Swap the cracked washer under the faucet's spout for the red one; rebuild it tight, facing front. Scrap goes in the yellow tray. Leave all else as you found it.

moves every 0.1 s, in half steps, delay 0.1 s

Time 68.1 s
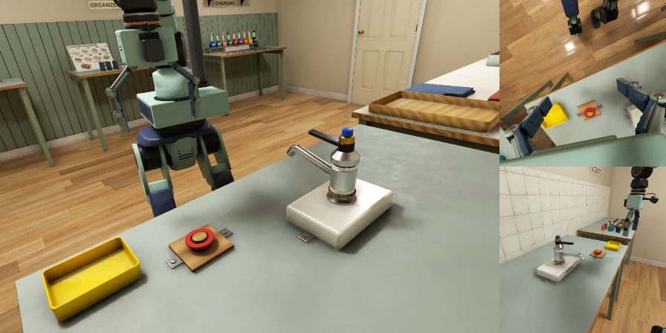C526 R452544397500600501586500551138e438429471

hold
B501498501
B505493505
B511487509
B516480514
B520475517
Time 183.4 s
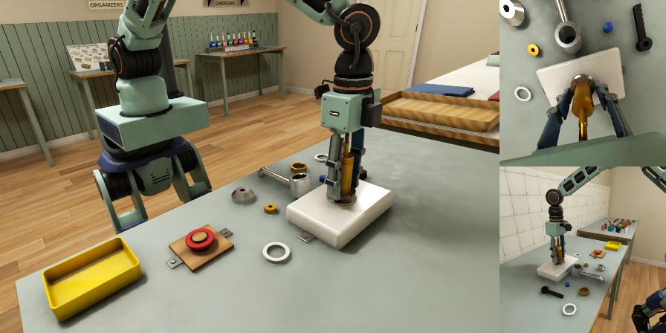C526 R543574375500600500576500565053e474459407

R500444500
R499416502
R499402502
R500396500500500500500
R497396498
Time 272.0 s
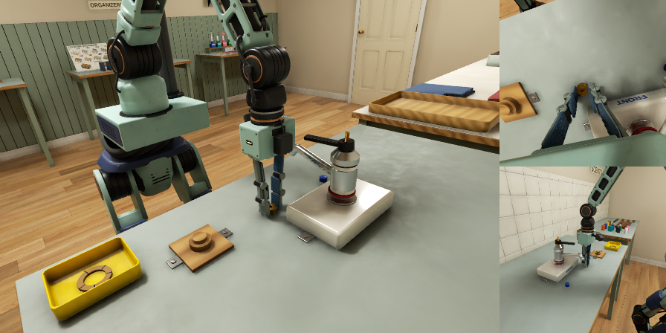C526 R506587381500600500576500565024e467446418

hold
R500474500
R502446501
R499424502
R499420502500498500500
R500432500500490500500
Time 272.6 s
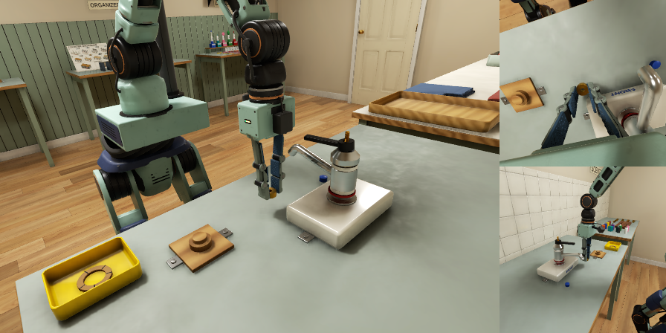C526 R506572382500600500576500565024e460439424

R500450500502478501500
R503452500502450501500
R504442498500422500500
R507438498500408500500
R511442499499402502500
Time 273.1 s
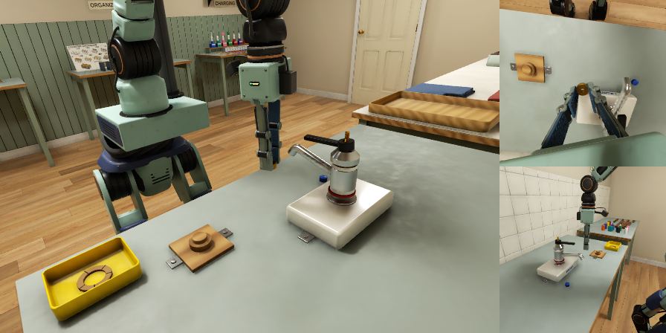C526 R507557381500600500531500595024e452435427

R518446499499398502500
R522450497500398500500
R526454495500398500500
R529460495500400500500
R534466496499398502500
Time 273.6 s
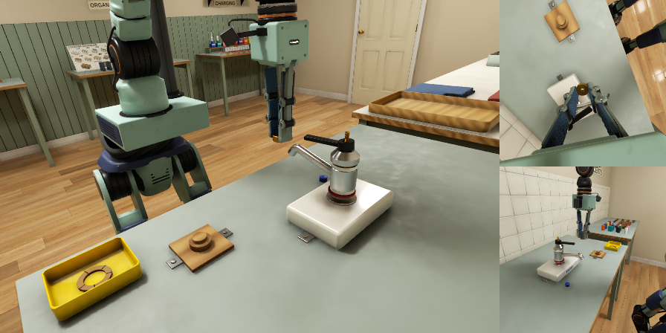C526 R514543380500600500439500579024e448434425

R536470495500398500500
R542474494500398500500
R545480494500398500500
R549484492498400499500e521520476
R552486492498398499500
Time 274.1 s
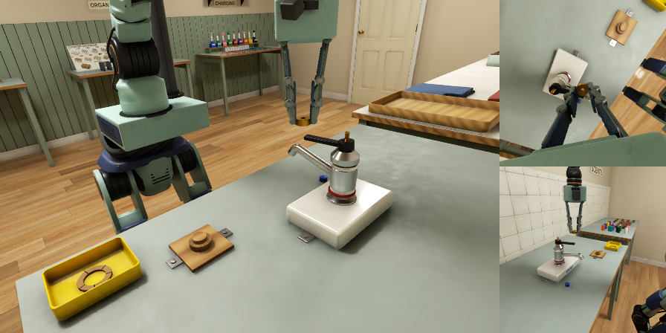C526 R525536379500600500400500495024e452438418

R555490491500398500500
R557494491500398500500
R557500491500402500500
R555504494498410499500
R536514495500440497500
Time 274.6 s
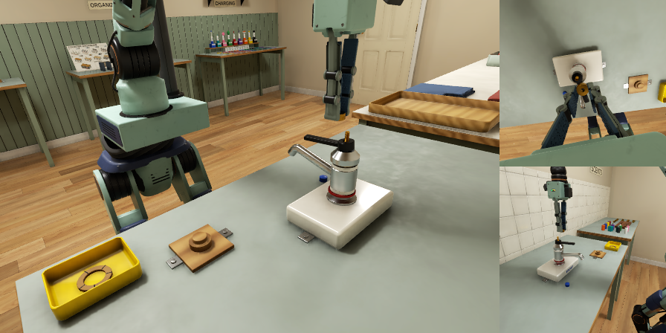C526 R541535376499600500445500417024e461448409

R515522497500474497500
R504516498501492498500
R500506500500498500500
hold
hold
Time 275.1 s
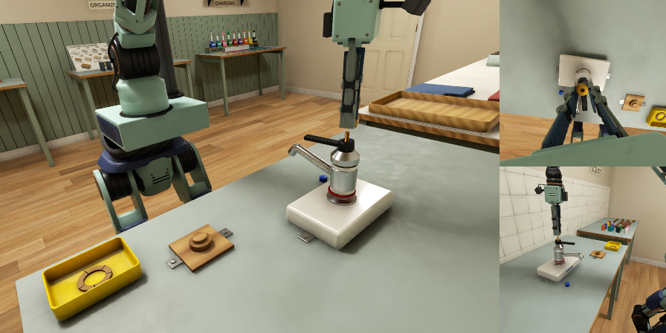C526 R543539376500600500456500410024e462451407

R500512500
R500524500
R500530500
R500528500
R500518500
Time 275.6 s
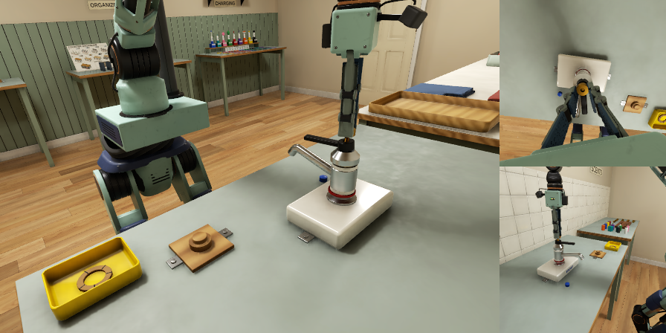C526 R543544376500600500456500410024e463452406

R502504501
hold
hold
R502502501500526500500
R502502501500554500500
R502502501500576500500
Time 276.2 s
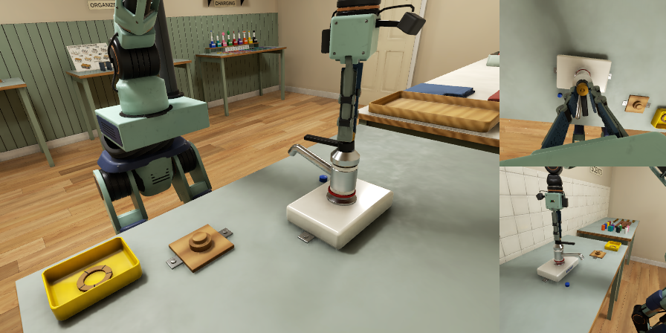C526 R543545376500600500444500417024e463451407

R503502500500594500500
R501502498500600500500
R501502498501604498500
R501502498501604498500
R501502498500604500500
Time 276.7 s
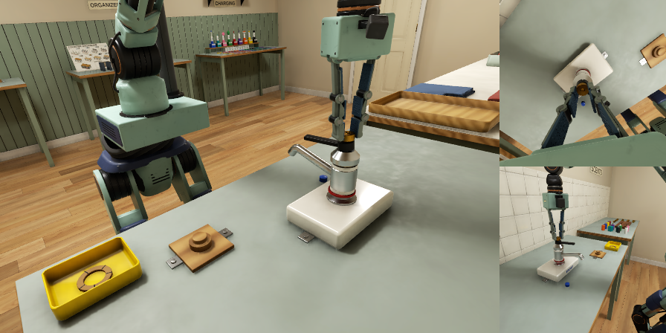C526 R543545376500600500400500493024e466449412

R501502498500604500500
R498502499500602500500
R498502499500602500500
R498502499500606500500
R498502499500606500500
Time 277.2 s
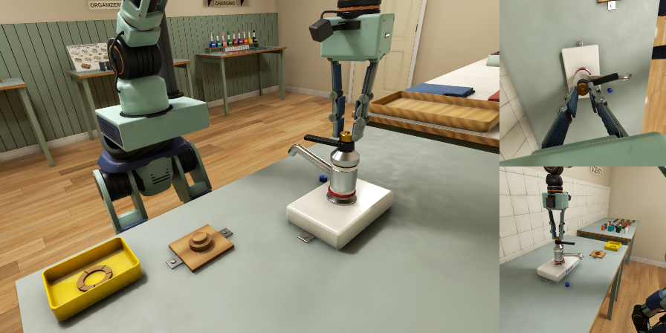C526 R543545376500600500439500579024e470448418

R498502499501604498500
R498502499501602498500
R498502499500604500500
R498502499502602501500
R500502500502602501500
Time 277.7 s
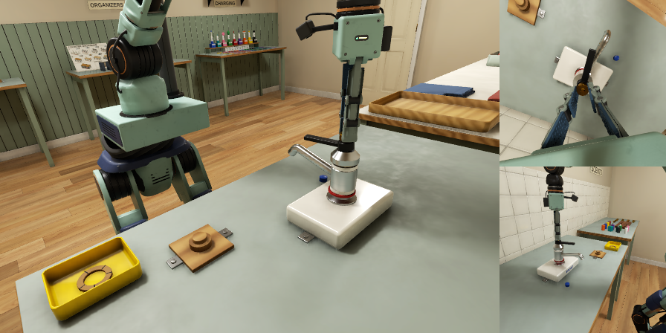C526 R543545376501600500524500597024e472448422

R499502502502604501500
R499502502501602498500
R499502502501602498500
R499502502503604500500
R500502503503604500500
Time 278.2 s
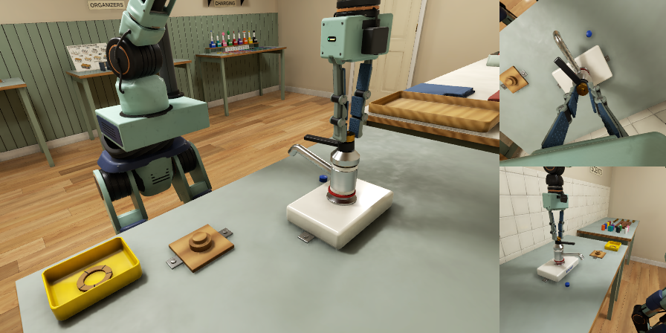C526 R543545376500600499597500525024e476448428

R500502503503602500500
R500502503501600498500e519506525
R500502503501604498500
R500502503500604500500
R500502503503604500500
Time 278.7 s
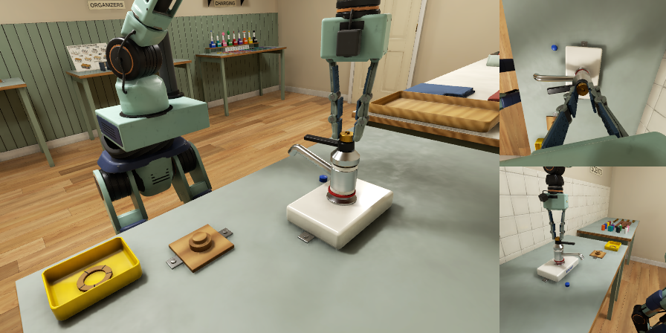C526 R542545376500600500574500433024e481450434

R500502503503602500500
R500502503500602500500
R500502503500604500500
R500502503503600500500
R502502501503584500500
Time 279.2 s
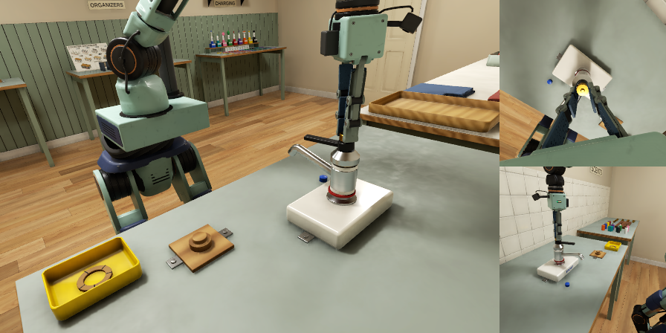C526 R542545376500600500485500401024e484452439

R502502501502564501515
R502502501500536500500
hold
hold
hold
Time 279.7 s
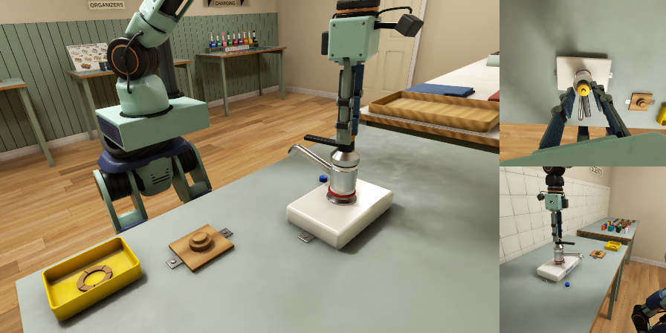C526 R543546376500600499448500415040e486453440

hold
R500500500500474500500
R498500499500444500500
R498500499500418500500
R500498500500400500500
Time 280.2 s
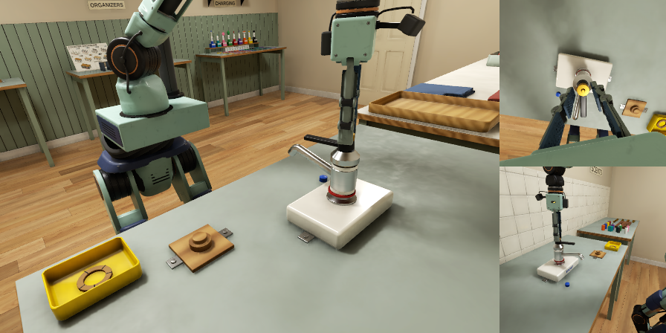C526 R542546376500600500474500403040e484452438

R500498500499392502500
R501500498499388502500
R501500498500390500500
R500498500500392500500
R500500500498390499500
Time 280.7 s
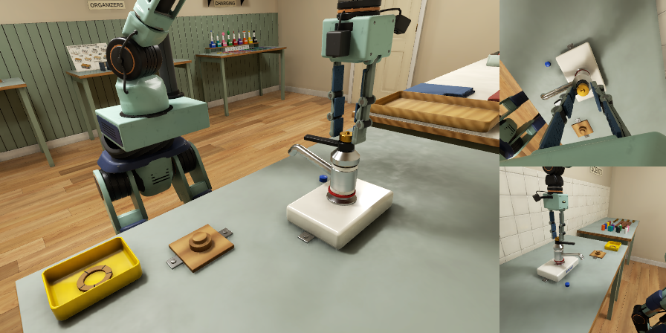C526 R542545376500600500569500428040e480449432

R500500500498390499500
R501500498500390500500
R500500500499392502500
R500500500499392502500
R500498500500390500500
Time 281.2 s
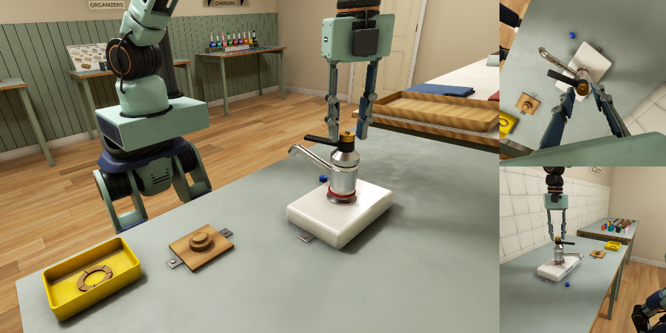C526 R543545376500600499597500524040e476448427

R501500498500392500500
R501500498500392500500
R500500500499390502500
R499500502499390502500
R499500502500392500500
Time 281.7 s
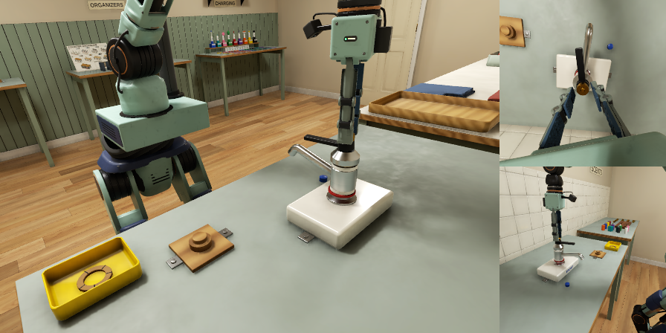C526 R543545376500600500527500596040e472448421

R500500500500392500500
R500500500500390500500
R502500501500390500500
R500500500500392500500e493502487
R500500500499392502500
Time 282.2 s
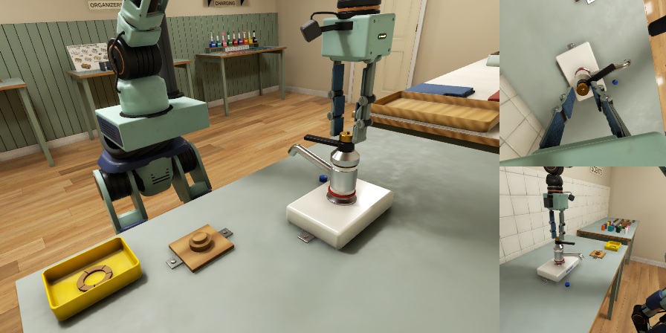C526 R543545376500600500431500572040e469449416

R500500500499392502500
R500500500500390500500
R497500500500390500500
R499500502500390500500
R500500500500392500500
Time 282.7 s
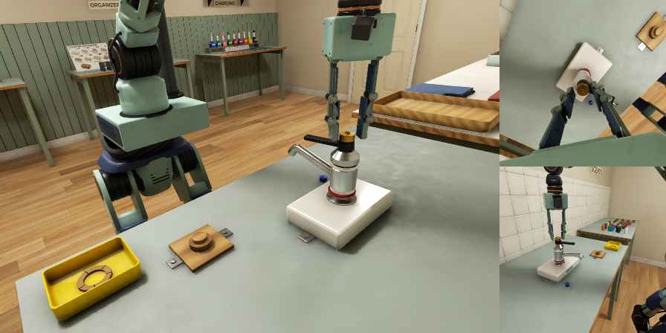C526 R543545376500600500403500476040e465450410

R500500500500394500500
R500500500500408500500
R500500500500432500500
R500500500500462500500
hold
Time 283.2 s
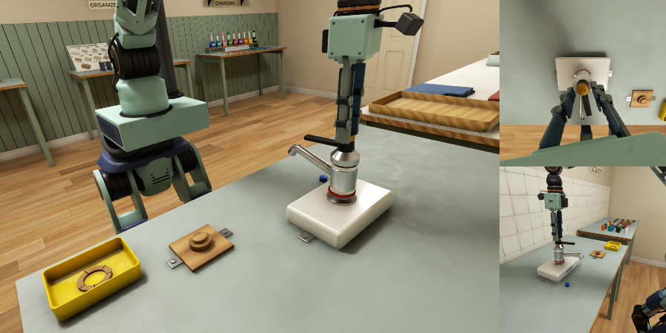C526 R543545376500600500451500413040e463452406

hold
R500500500500502500476
hold
hold
hold
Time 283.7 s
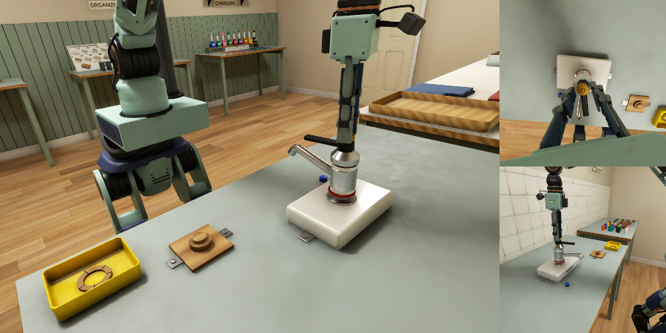C526 R543545376500600500453500412026e463452406

hold
hold
hold
hold
R500500500500526500500
R500500500500556500500
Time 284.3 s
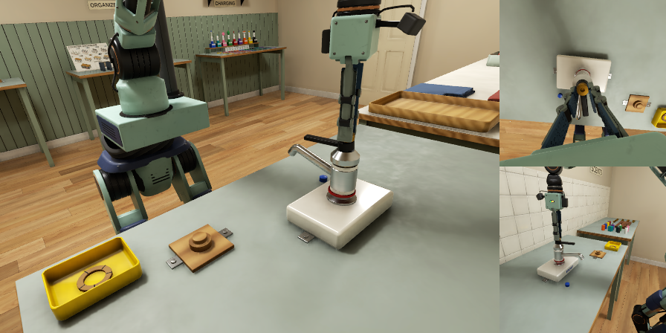C526 R543545376500600500450500413024e463451406

R500500500500580500500
R500500500500600500500
R500500500500610500500
R500500500501610498500
R500500500501610498500
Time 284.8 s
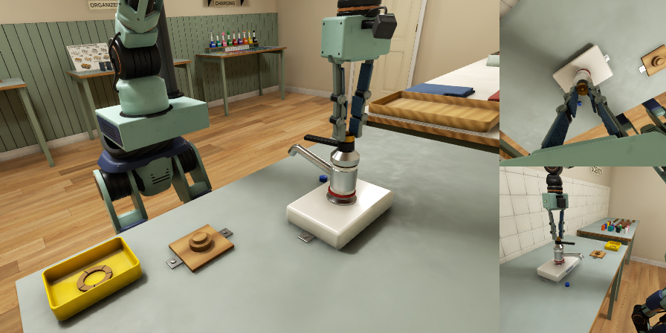C526 R543545376500600500402500482024e466450412

R501500498500610500500
R500500497500610500500
R500500497500608500500
R498500499500608500500
R498500499500610500500
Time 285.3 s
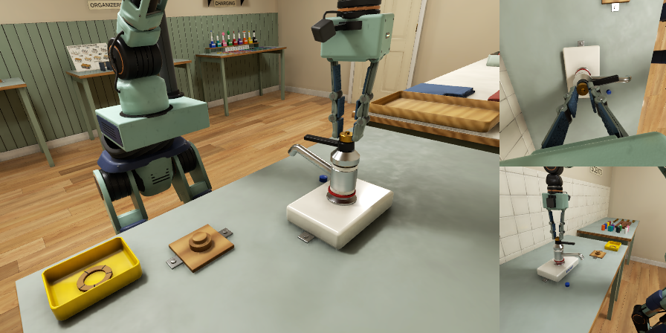C526 R543545376500600500435500576024e469448417

R498500499500610500500
R498500499500610500500
R498500499500608500500
R498500499500608500500
R498500499501610498500
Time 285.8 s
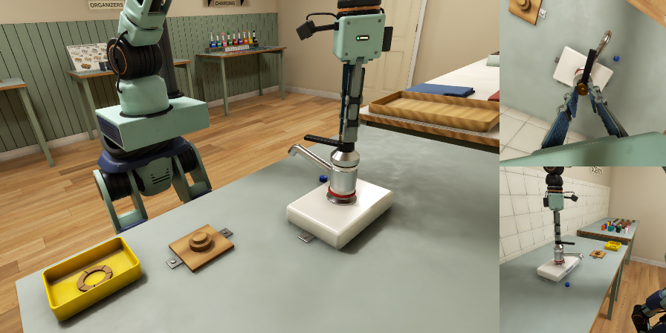C526 R543545376500600500533500594024e473448423

R498500499501610498500
R500500500503608500500
R500502500503610500500
R500502500501610498500
R499502502500610500500
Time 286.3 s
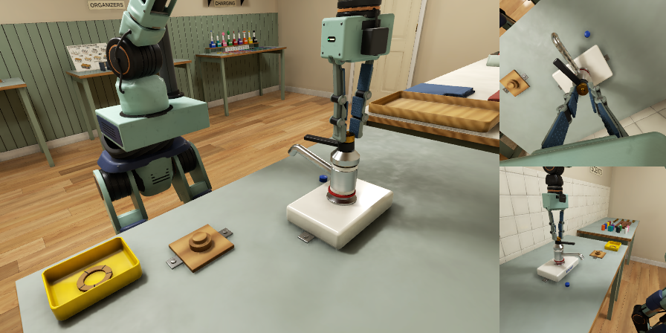C526 R543545376500600500598500519024e477448428

R499502502500610500500
R499502502500610500500
R499502502501608498500
R499502502501608498500e519506525
R499502502500610500500
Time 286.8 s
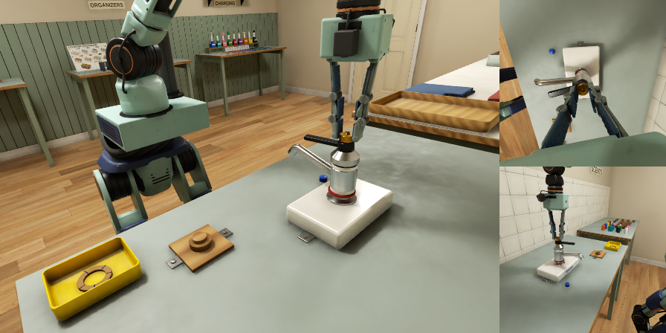C526 R542545376500600500565500424024e481450434

R499502502502608501500
R499502502503608500500
R499502502502604501500
R499502502502590501500
R499502502502568501515
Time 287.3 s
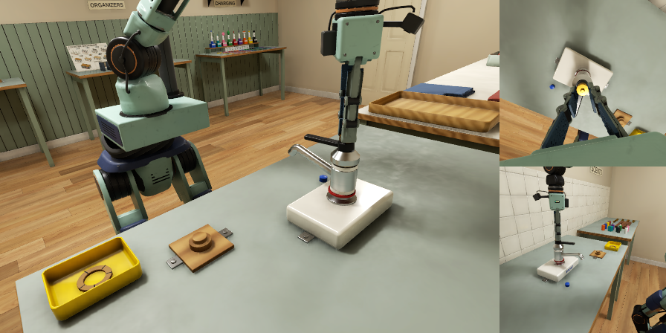C526 R542545376500600500470500405024e485452439

R499502502500538500500
hold
R498500499500502500500
hold
hold
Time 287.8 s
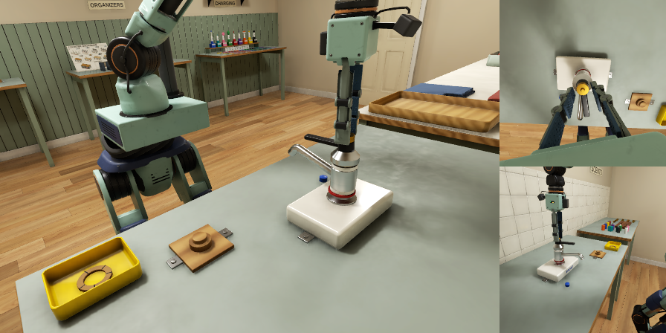C526 R542546376500600500448500415040e486452440

hold
R500500500500472500500
R501500498500444500500
R501498498500418500500
R500498500500400500500
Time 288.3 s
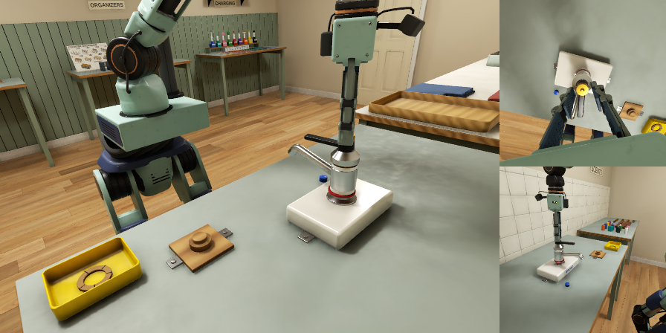C526 R542546376500600500484500401040e484451438

R500500500500394500500
R501500498497392500500
R503500500497390500500
R502498501500390500500
R501500498500392500500
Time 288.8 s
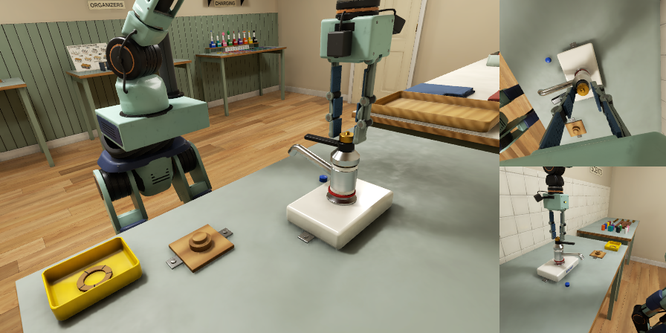C526 R543546376500600500577500436040e480449432

R501500498500392500500
R502500501500392500500
R500498500499392502500
R501498498499390502500
R501500498500392500500
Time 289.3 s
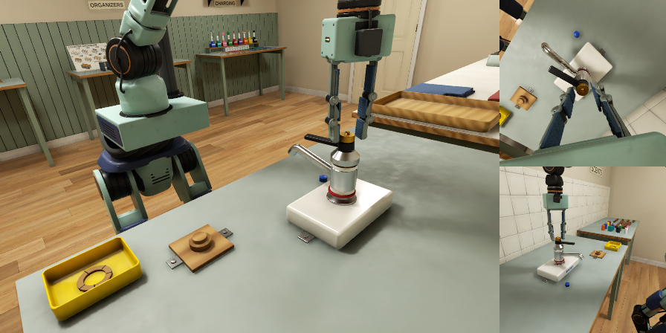C526 R543545376500600500594500534040e476448427

R500502500500392500500
R499500502500390500500
R500500500500390500500
R500500500500392500500
R500500500500390500500
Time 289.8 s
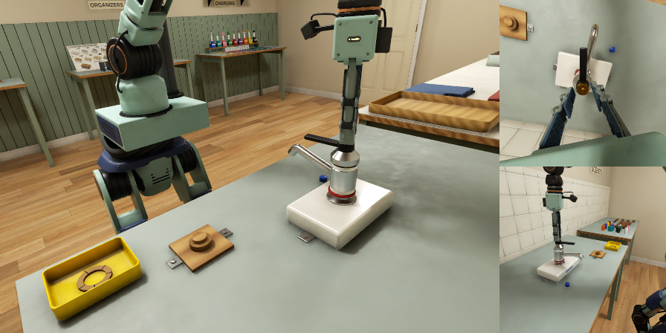C526 R543545376500600500518500598040e472448421

R499500502499390502500
R500500500499392502500
R502500501500392500500e490502487
R500500500500392500500
R499500502500390500500
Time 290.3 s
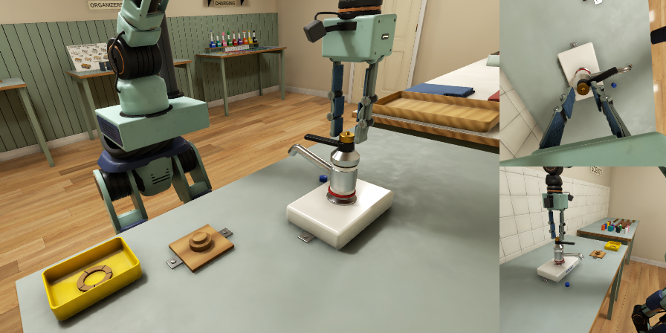C526 R543545376500600500424500565040e469449416

R500500500500390500500
R500500500500390500500
R500500500500390500500
R500500500500390500500
R500500500500392500500
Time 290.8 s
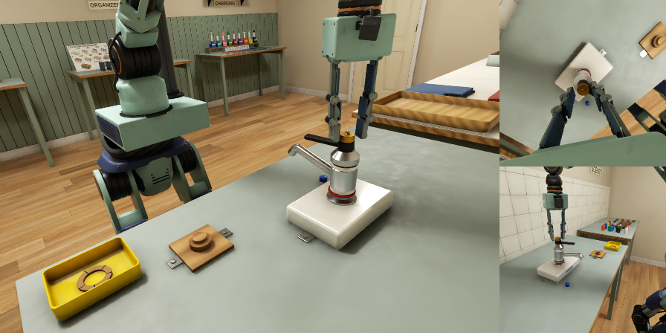C526 R543545376500600500406500466040e466450410

R500500500500396500500
R499500502500412500500
R499500502500430500500
R500500500500462500500
R500500500500488500500
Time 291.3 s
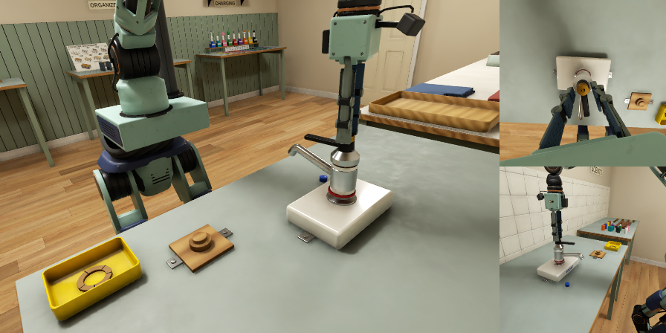C526 R543545376500600500452500412040e463452406

hold
R500500500500500500476
hold
hold
hold
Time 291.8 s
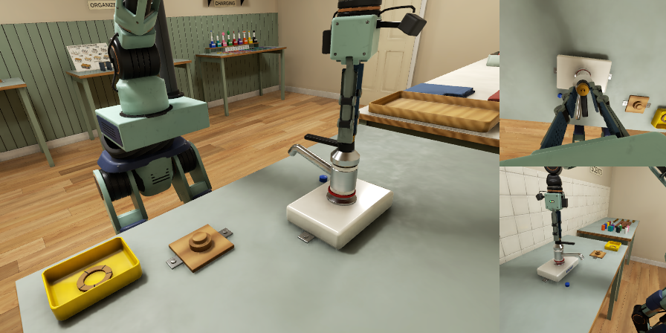C526 R543545376500600500453500412025e463452405

hold
hold
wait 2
R500500500500528500500
R500500500500558500500
R500500500500582500500
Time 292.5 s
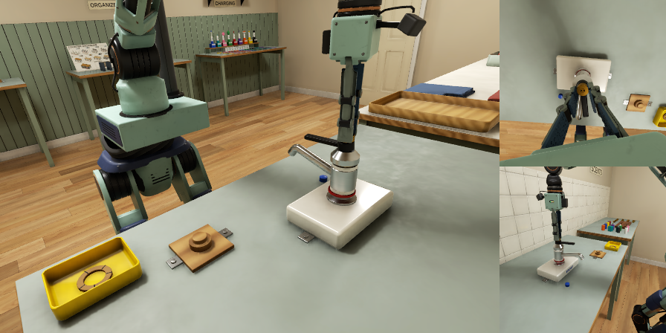C526 R543545376500600500440500420024e464452407

R500500500500598500500
R500500500500606500500
R500500500501610498500
R498500499501610498500
R498500499500610500500
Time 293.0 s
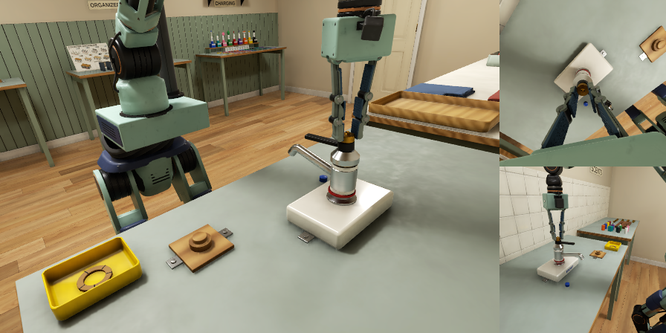C526 R543545376500600500400500503024e467449412

R498500499500610500500
R498500499500610500500
R500500500500610500500
R500500500500610500500
R500500500500608500500
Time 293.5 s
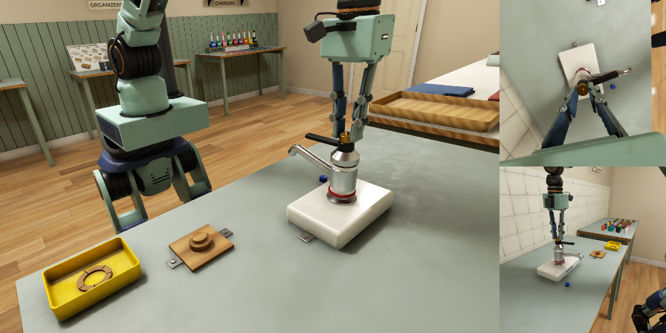C526 R543545376500600500452500588024e470448418

R500500500500610500500
R500500500500610500500
R500500500501610498500
R500500500501608498500
R502500501501610498500
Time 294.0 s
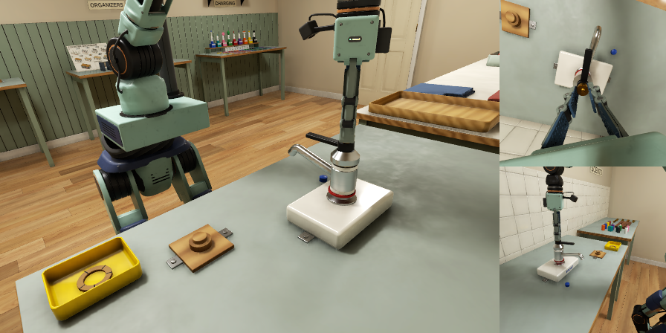C526 R543545376500600500552500585024e473448424

R502500501503610500500
R502500501503610500500
R502500501501608498500
R502500501500608500500e518504526
R502500501500610500500
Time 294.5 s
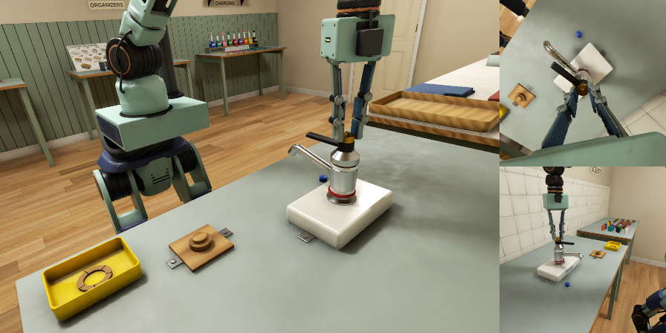C526 R543546376500600500600500498024e478449429

R502500501500610500500
R502500501501612498500
R502500501501610498500
R502500501500610500500
R502502501500608500500
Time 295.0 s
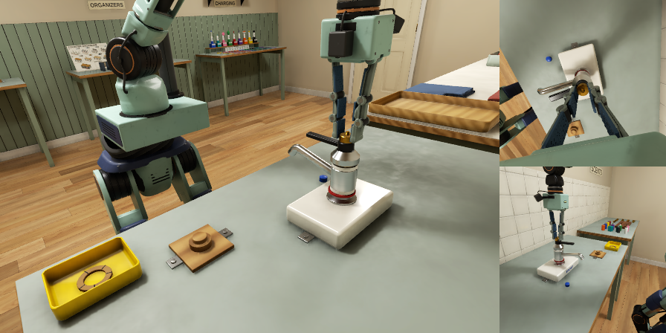C526 R543546376500600500548500412024e482450435

R500502500501608498500
R500502500501606498500
R500502500502590501500
R500500500502568501515
R500500500500540500500
